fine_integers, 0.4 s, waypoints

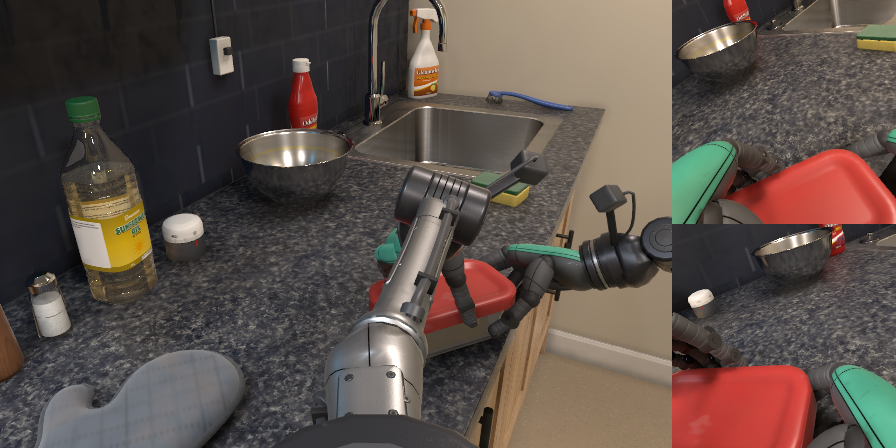R 402 -361 24, 52 60 -62, 75 -66 -1, 69, tips 14 8 125, 23 94 126, 5 89 125, -10 43 56, -22 42 51. L 440 -319 65, -19 -28 -94, -78 63 -4, 93, tips 17 7 125, 21 -102 125, 4 -101 125, -12 -101 122, -27 -102 103. Camera 278 208 429, 45 -77 -45, -87 -49 -3
40222,-36103,2438,-23129,-10297,-11183,6901,1428,755,12457,2272,9387,12558,548,8924,12518,-1027,4289,5621,-2189,4169,5099,43958,-31928,6496,12081,-25615,2586,9339,1716,684,12451,2130,-10199,12519,402,-10111,12530,-1206,-10120,12208,-2682,-10208,10344

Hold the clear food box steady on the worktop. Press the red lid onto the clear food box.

40227,-36105,2500,-23142,-10279,-11212,5435,1741,2058,12429,2236,8706,12681,588,8056,12421,-1040,4317,5610,-2118,4085,5164,43890,-31986,6690,12169,-25492,2588,7842,1588,-3232,12560,2028,-8123,12829,388,-9003,12551,-1253,-9840,12225,-2781,-10015,10463
